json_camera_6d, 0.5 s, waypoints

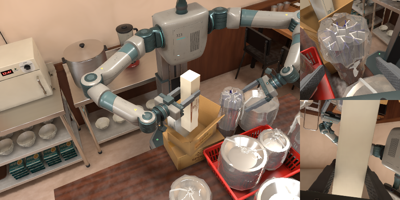R 182 -45 1072, 74 -51 44, -67 -46 59, 60. L 523 5 1353, -68 52 52, 3 -69 72, 128. Camera 1272, -11 -72 -69
{"right": {"position": [0.182, -0.045, 1.072], "rotation": [0.098, 0.728, 0.678, -0.668, -0.457, 0.587], "gripper": 0.060}, "left": {"position": [0.523, 0.005, 1.353], "rotation": [-0.731, -0.507, -0.456, 0.026, -0.689, 0.724], "gripper": 0.128}}

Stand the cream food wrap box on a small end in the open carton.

{"right": {"position": [0.193, 0.050, 1.159], "rotation": [0.088, 0.727, 0.681, -0.669, -0.464, 0.581], "gripper": 0.050}, "left": {"position": [0.523, 0.005, 1.353], "rotation": [-0.731, -0.508, -0.455, 0.027, -0.688, 0.725], "gripper": 0.128}}
